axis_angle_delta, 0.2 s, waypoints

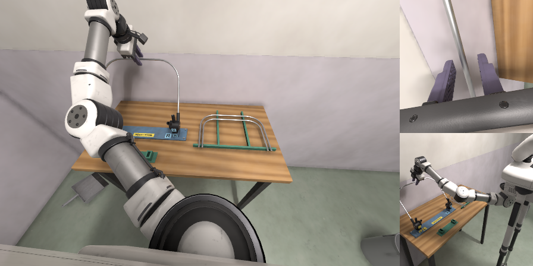R 887 349 301, 53 1 -85, -84 -2 -53, 32. Base. Camera 247 7 549, 65 6 -76, 9 -100 0

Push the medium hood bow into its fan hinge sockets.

position: -1.2 -0.1 1.7; rotation: -0.87 -0.06 0.48 0.1
base: 0.0 0.0 0.0
